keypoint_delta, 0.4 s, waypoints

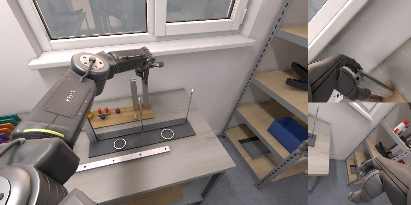R 389 367 184, -1 100 2, 45 -1 89, 46, tips 12 10 105, 20 69 106, 5 69 106, -8 34 56, -18 33 50. L -52 454 699, -1 100 0, 24 0 -97, 43, tips 13 -12 105, 20 -67 106, 5 -67 105, -8 -34 55, -18 -32 50. Base. Head 32 41. Camera 668, 0 66 75, 100 0 0

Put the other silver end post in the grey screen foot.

R500500500496500496502500503t500499500i500501500m500500500r500500499l499501499 L499501500499500509505500490t500494500i500505500m500505500l500500500 B500500500
